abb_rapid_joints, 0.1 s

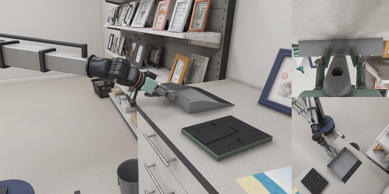R joints 35 84 149 149 48 -41 -60, 867 -427 941, 86 0 -51, 0 100 0, 52. Torso joints 641. Base. Camera 500 -1114 1225, 34 87 -36, 93 -37 -1
MoveAbsJ [34.5,84.3,148.6,148.6,48.4,-40.7,-59.7], vmax, fine, tool0;
g_MoveTo 51.7;
Set_torso [641.3];
Set_base [0.0,0.0,0.0];

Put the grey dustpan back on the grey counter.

MoveAbsJ [34.8,85.0,145.5,145.5,47.8,-41.5,-59.0], vmax, fine, tool0;
Set_base [0.1,0.0,0.0];
